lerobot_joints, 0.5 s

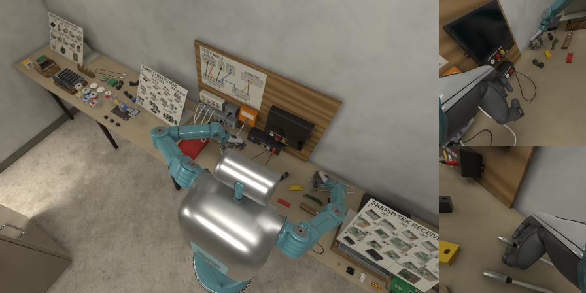R joints 61 27 -80 32 125 -37 -42, 597 -250 -4, -12 32 -94, 93 36 0, 9, tips 18 30 106, 18 64 108, 6 43 74. L joints 54 68 -62 121 74 -49 22, 413 202 184, -14 -23 -96, -84 54 0, 10, tips 17 -29 106, 18 -65 108, 6 -43 74. Torso joints 366. Base. Camera -270 -121 1418, 45 29 -84, 55 -83 1
{"right_j1.pos": 60.6, "right_j2.pos": 27.3, "right_j3.pos": -79.5, "right_j4.pos": 31.6, "right_j5.pos": 125.0, "right_j6.pos": -37.2, "right_j7.pos": -41.6, "right_grip.pos": 9, "right_thumb_x.pos": 17.8, "right_thumb_y.pos": 30.3, "right_thumb_z.pos": 106.2, "right_index_x.pos": 17.6, "right_index_y.pos": 64.3, "right_index_z.pos": 107.8, "right_middle_x.pos": 6.0, "right_middle_y.pos": 43.4, "right_middle_z.pos": 74.5, "left_j1.pos": 53.5, "left_j2.pos": 67.8, "left_j3.pos": -62.0, "left_j4.pos": 121.5, "left_j5.pos": 73.5, "left_j6.pos": -48.6, "left_j7.pos": 22.2, "left_grip.pos": 11, "left_thumb_x.pos": 17.4, "left_thumb_y.pos": -29.2, "left_thumb_z.pos": 105.8, "left_index_x.pos": 17.5, "left_index_y.pos": -65.5, "left_index_z.pos": 107.6, "left_middle_x.pos": 6.1, "left_middle_y.pos": -43.2, "left_middle_z.pos": 73.6, "t1.pos": 366.2, "forward.pos": 0.0, "left.pos": 0.0, "turn_left.pos": 0.0}

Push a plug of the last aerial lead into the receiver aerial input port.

{"right_j1.pos": 60.5, "right_j2.pos": 26.5, "right_j3.pos": -79.1, "right_j4.pos": 29.9, "right_j5.pos": 125.2, "right_j6.pos": -37.6, "right_j7.pos": -42.7, "right_grip.pos": 0, "right_thumb_x.pos": 17.2, "right_thumb_y.pos": 34.3, "right_thumb_z.pos": 106.5, "right_index_x.pos": 18.5, "right_index_y.pos": 54.8, "right_index_z.pos": 107.9, "right_middle_x.pos": 6.5, "right_middle_y.pos": 44.0, "right_middle_z.pos": 74.8, "left_j1.pos": 53.5, "left_j2.pos": 67.8, "left_j3.pos": -62.0, "left_j4.pos": 121.4, "left_j5.pos": 73.6, "left_j6.pos": -48.6, "left_j7.pos": 22.1, "left_grip.pos": 11, "left_thumb_x.pos": 17.3, "left_thumb_y.pos": -29.0, "left_thumb_z.pos": 105.9, "left_index_x.pos": 17.5, "left_index_y.pos": -65.3, "left_index_z.pos": 107.5, "left_middle_x.pos": 5.8, "left_middle_y.pos": -43.6, "left_middle_z.pos": 73.6, "t1.pos": 366.1, "forward.pos": 0.0, "left.pos": 0.2, "turn_left.pos": 0.0}
